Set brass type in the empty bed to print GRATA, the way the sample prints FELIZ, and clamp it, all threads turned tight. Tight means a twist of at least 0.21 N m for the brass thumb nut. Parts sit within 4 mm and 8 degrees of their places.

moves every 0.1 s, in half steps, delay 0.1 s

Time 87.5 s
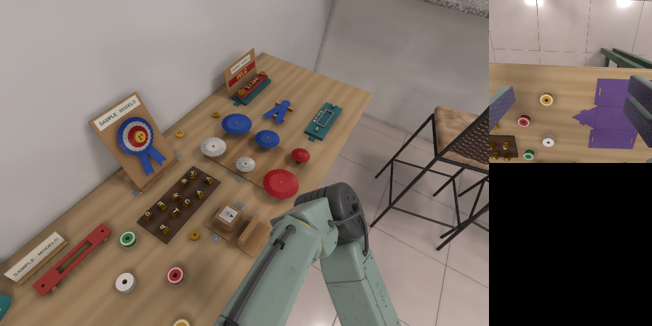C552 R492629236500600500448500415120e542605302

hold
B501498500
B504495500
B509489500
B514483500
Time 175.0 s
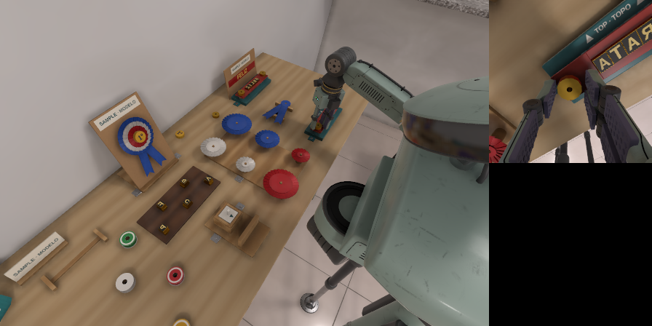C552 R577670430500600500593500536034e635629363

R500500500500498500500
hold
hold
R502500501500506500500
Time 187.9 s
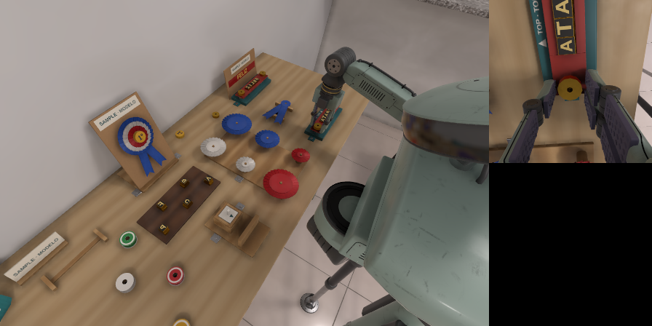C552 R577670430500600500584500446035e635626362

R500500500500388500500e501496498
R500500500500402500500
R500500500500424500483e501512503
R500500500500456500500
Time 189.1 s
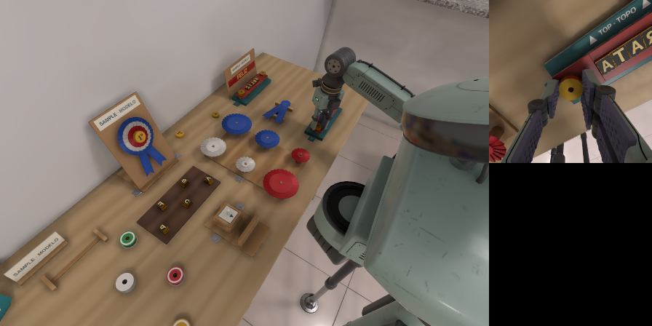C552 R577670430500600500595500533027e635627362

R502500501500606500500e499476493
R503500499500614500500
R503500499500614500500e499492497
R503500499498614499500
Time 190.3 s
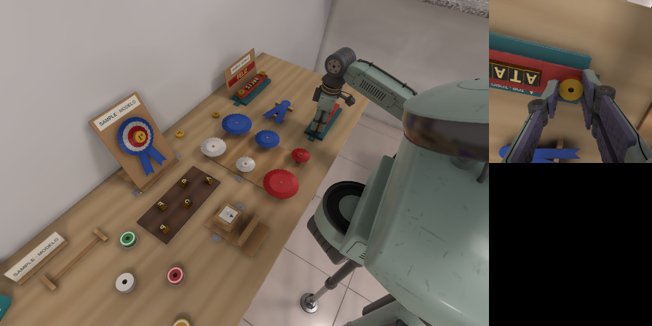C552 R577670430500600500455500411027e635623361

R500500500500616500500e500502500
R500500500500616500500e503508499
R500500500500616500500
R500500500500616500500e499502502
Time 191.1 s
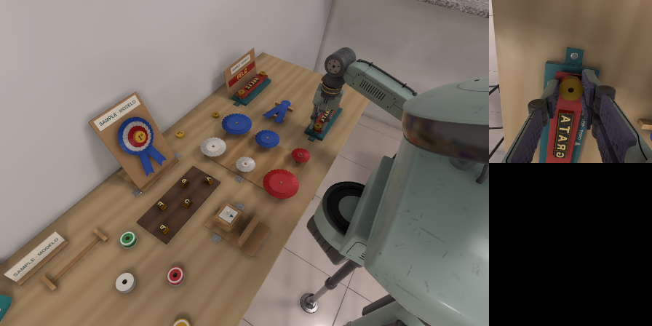C552 R577670429500600500415500553027e635624361

R502500501501614498500e500500500
R502500501501616498500
R502500501500612500500e500500500
R502500501500598500500
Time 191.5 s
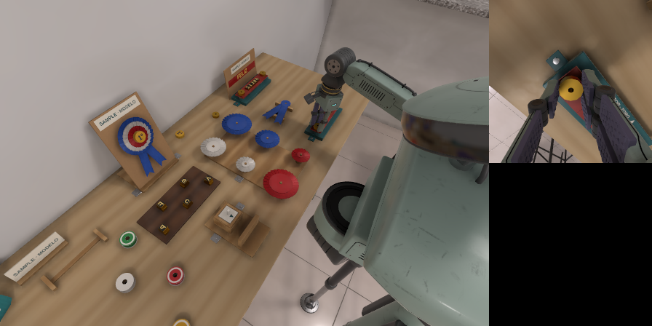C552 R577670429500600500482500598027e635624361

R502500501501576498510e502506501
R502500501501544498509
R502500501500516500500
hold
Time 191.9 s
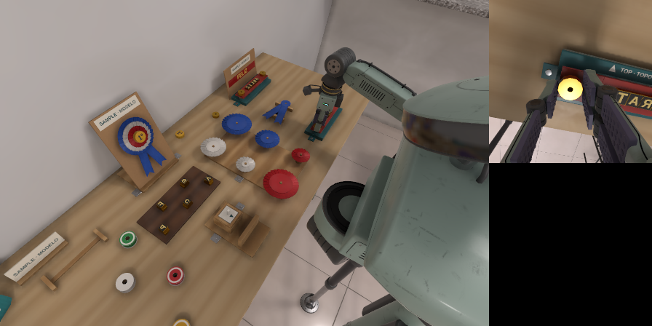C552 R577670430500600500537500593033e635624362

hold
hold
R500502500500472500500
R500502500500442500500
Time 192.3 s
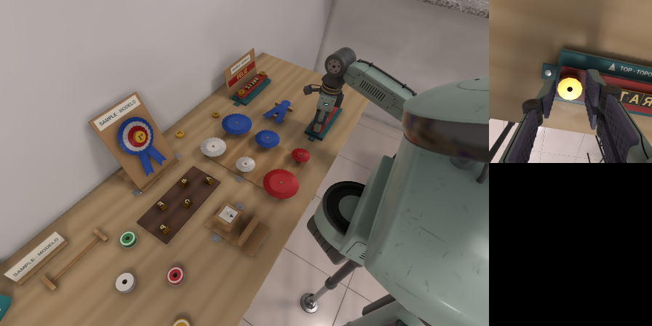C552 R577670430500600500536500593036e635624362

R498500499500412500500e501510503
R498500499500394500500e499490497
R500500500500386500500e499490497
R500500500500388500500
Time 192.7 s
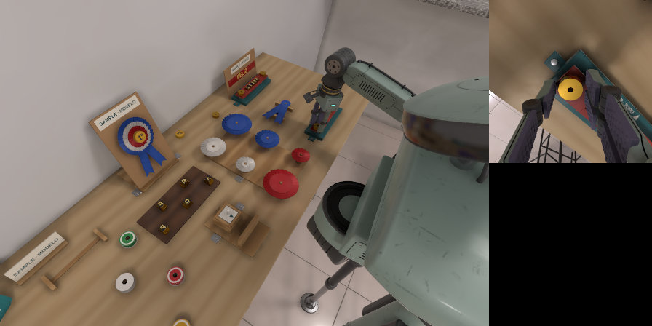C552 R577671430500600500472500596036e635626362

R500500500500384500500e501496498
R500500500500384500500e498492499
R500498500500386500500e499502502
R500502500500384500500e500502500
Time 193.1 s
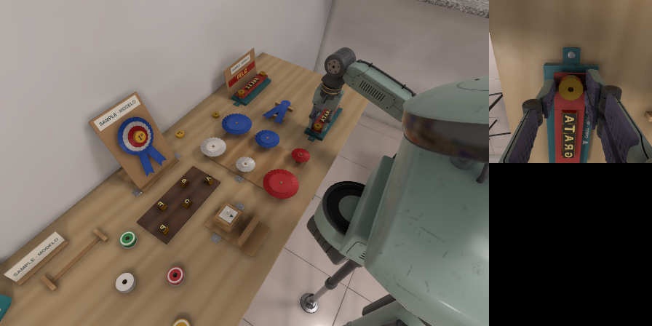C552 R577670429500600500410500544036e635625362

R500502500500386500500e498492499
R500500500500386500500
R500498500500384500500e501510503
R500500500500384500500e499490497
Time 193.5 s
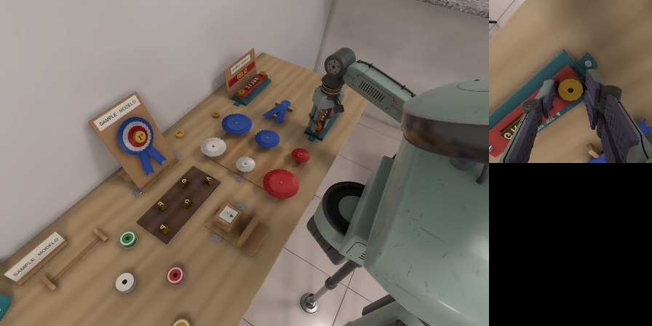C552 R577671430500600500407500464036e635626362

R500500500500382500500e499490497
R498500499500386500500
R498502499500386500500e498504504
R500502500500384500500e498490499
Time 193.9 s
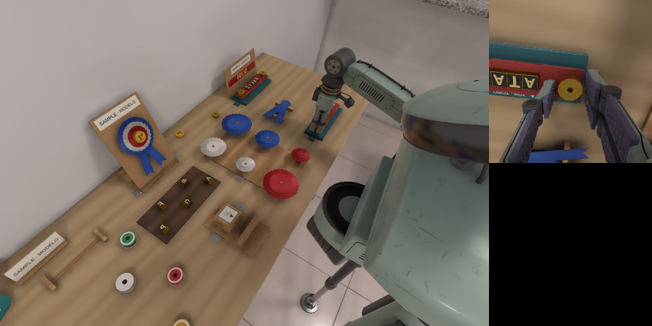C552 R577671429500600500464500407036e635627362

R500498500500384500500e500498500
R500500500500386500500e501510503
R500502500500388500500e498492499
R500500500500384500500e502496496
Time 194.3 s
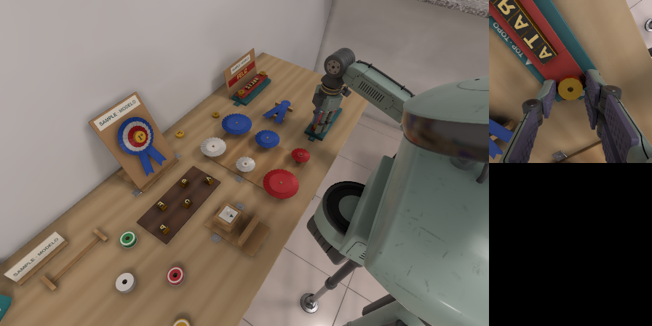C552 R577671429500600500545500411036e635627362

R500498500500386500500e501510503
R500500500500382500500e501498498
R500502500500386500500e499490497
R500500500500388500500
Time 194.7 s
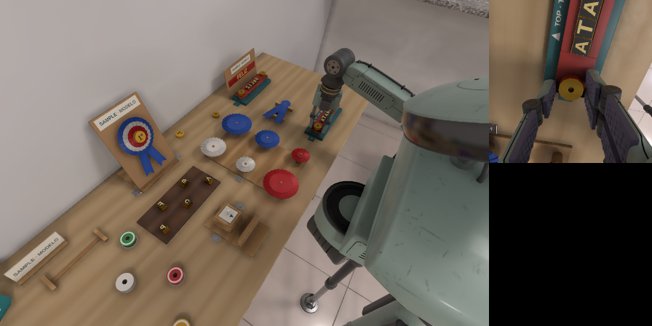C552 R577671429500600500596500473036e635626362

R500500500499402502500e500518506
R499500502500424500483
R500500500500458500500
R498500499500484500500
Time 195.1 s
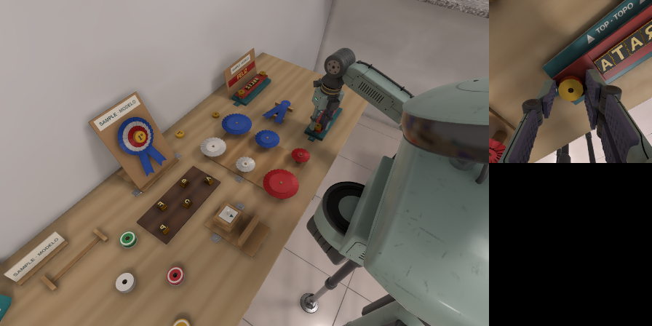C552 R577671430500600500593500536036e635628363

hold
hold
hold
hold
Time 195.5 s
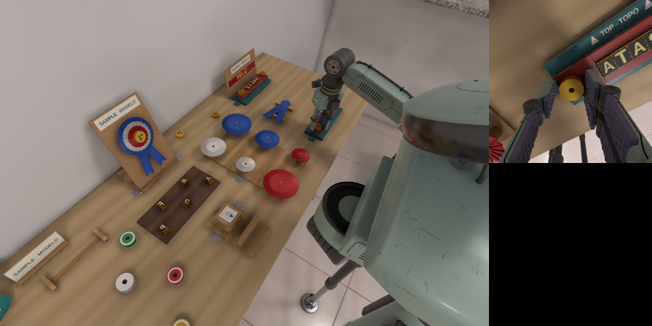C552 R577671429500600500592500538032e635629363

hold
hold
hold
R498500499500504500491
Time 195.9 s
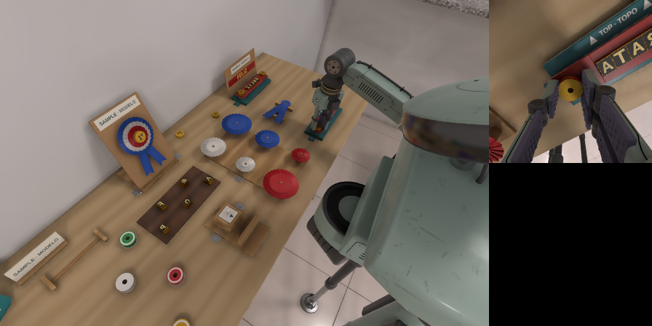C552 R577671430500600500593500538027e635629363

R498500499500528500500e498488499
R498500499500558500500
R498500499500588500500e501480492
R498500499500608500500
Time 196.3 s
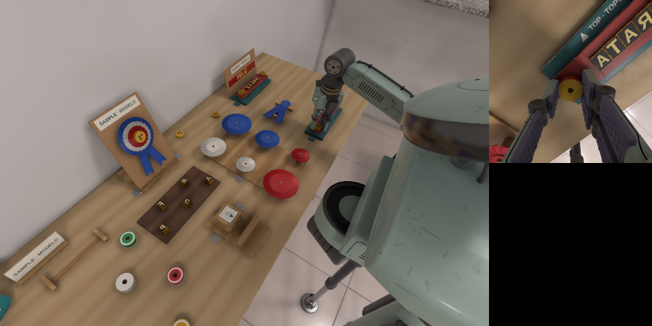C552 R577671430500600500599500512027e635627362

R498500499500618500500e497470492
R498500499500620500500e498482495
R498500499500620500500
R498500499500620500500
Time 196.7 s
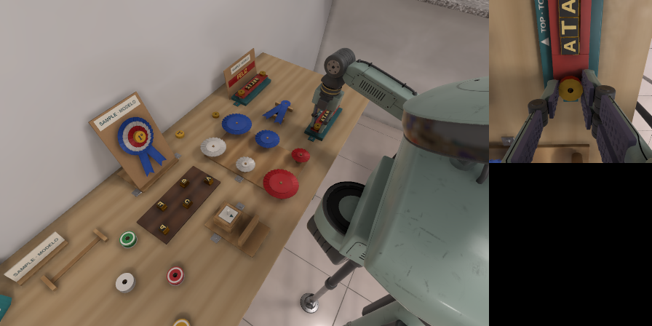C552 R577671430500600500575500434027e634623361

R498500499500618500500e499500502
R498500499500620500500
R498500499500618500500e502506501
R498500499500618500500
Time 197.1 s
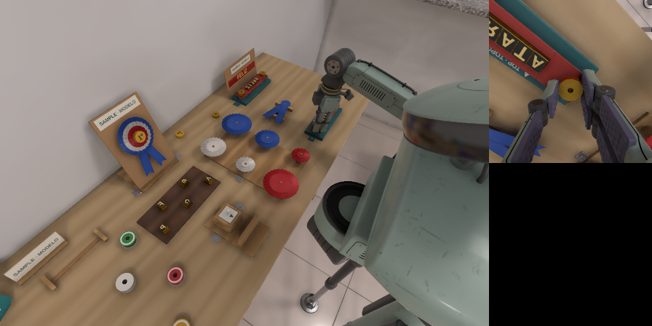C552 R577671430500600500499500400027e634622361

R498500499500618500500e502508501
R498500499500618500500
R498500499500620500500e499502502
R498500499500622500500
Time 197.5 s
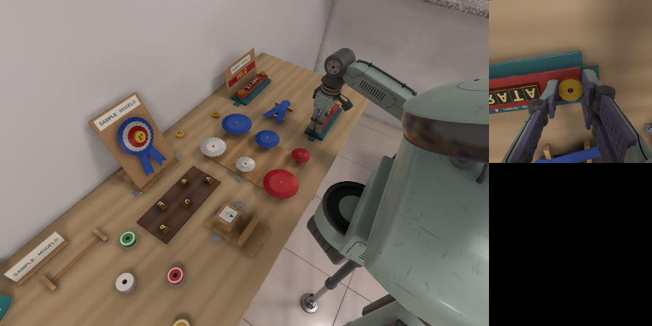C552 R577671430500600500425500434027e635623361

R498500499500620500500e500500500
R498500499500618500500e498504504
R498500499500622500500
R498500499500620500500e501498498
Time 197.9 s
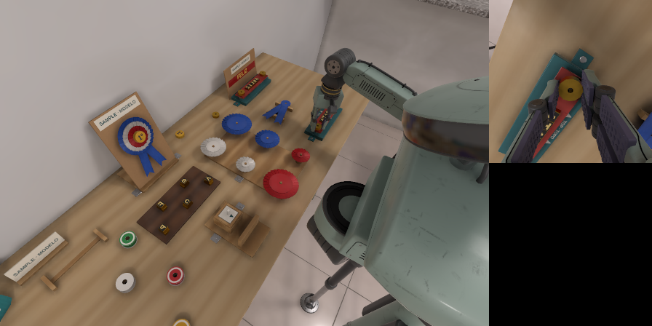C552 R577671430500600500401500513027e635623361

R498500499500616500500e498504504
R497500501500612500500
R499500502500604500500e500500500
R497500501502596501500
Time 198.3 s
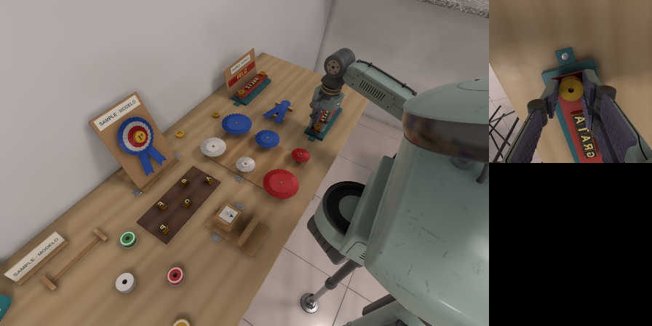C552 R577671429500600500441500581027e635623361

R499500502500588500500e502506501
R500500500500578500500
R500500500500568500500
R500500500500560500500e500502500
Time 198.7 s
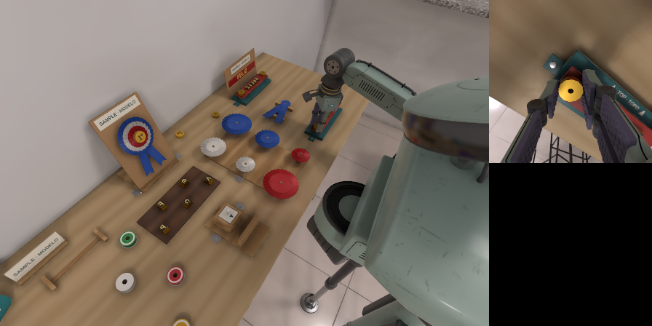C552 R577671429500600500497500600027e634623361

R497500501500550500500
R500500500500538500500
R500500500502522501500
hold
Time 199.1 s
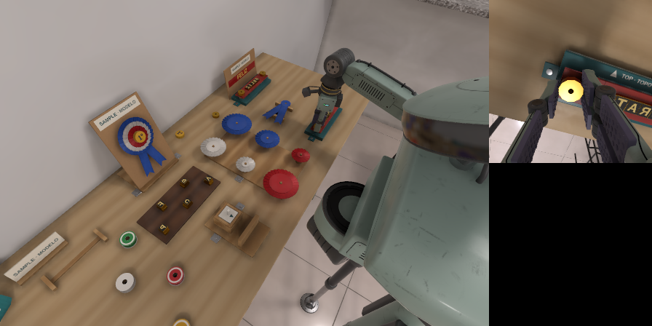C552 R577671430500600500529500596027e634623361

hold
R500500500500500500510
R501500498500500500509
hold
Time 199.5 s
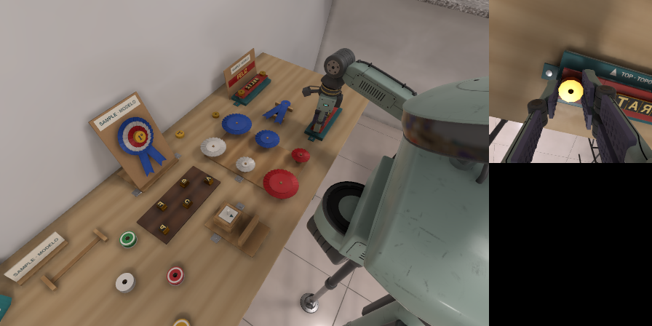C552 R577671430500600500531500595030e635623361

hold
R499496502
R495482502500496500500
R488468504500492500500
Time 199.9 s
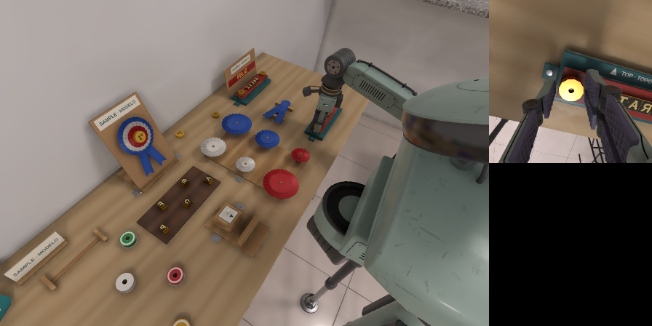C552 R577670430500600500530500595036e635623361

R472458506500482500500
R452456511498472499500
R426468517500456500500
R406488520500444500500e444496563
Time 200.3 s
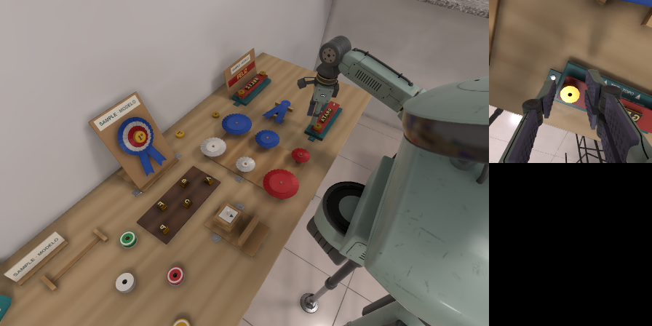C552 R569662431500600500515500599036e631620365

R386500525500432500500e433500570
R375500527500424500500e417504576
R365502529500418500500e405510578
R365502529502418501500e397508572
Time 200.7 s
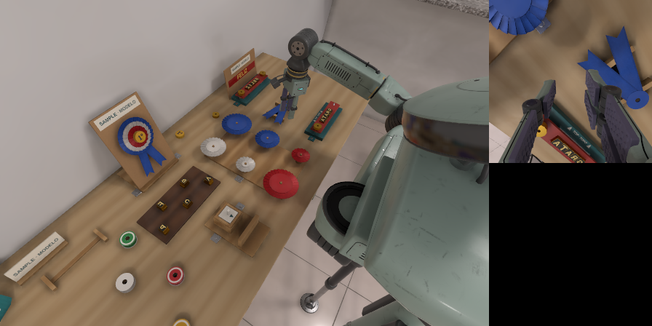C552 R545661436500600499465501594036e616620380

R363500528502418501500e392506564
R368500528502420501500e387506555
R367500530502418501500e380504546
R367502530502420501500e375508537
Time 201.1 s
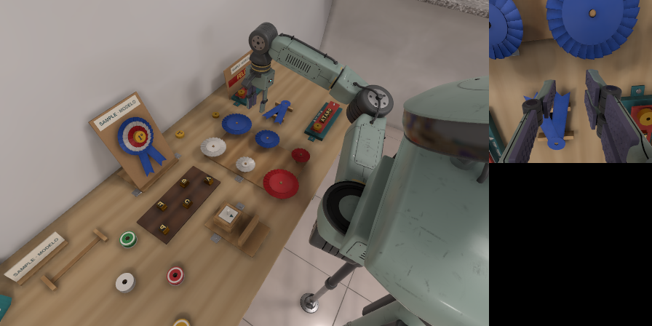C552 R517661442500600499418501557036e593621394

R374504528502424501500e380506524
R386508525502432501500
R409520521502444501500
R430532517501456503500
